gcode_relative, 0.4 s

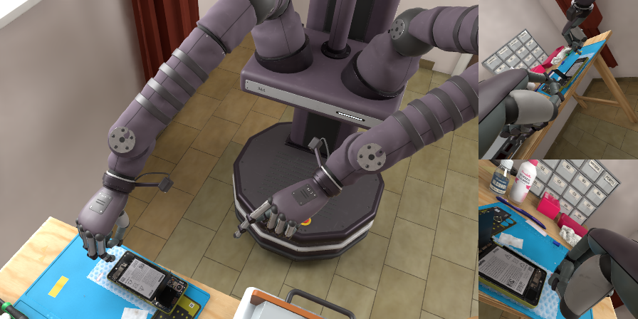R 803 -230 42, 28 2 -96, 96 -6 28, 0, tips 22 47 89, 16 42 140, 6 35 80, -9 32 71, -22 32 63. L 624 54 71, 27 -21 -94, -75 57 -34, 0, tips 34 -89 105, 29 -118 140, 5 -32 67, -8 -29 61, -21 -30 56. Camera 1050 174 839, -58 -26 -77, -42 91 0

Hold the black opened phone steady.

T1 G91 G1 X12.0 Y32.2 Z11.3 A4.6 B12.4 C0.9 S0.0
T2 G91 G1 X0.0 Y-0.1 Z0.0
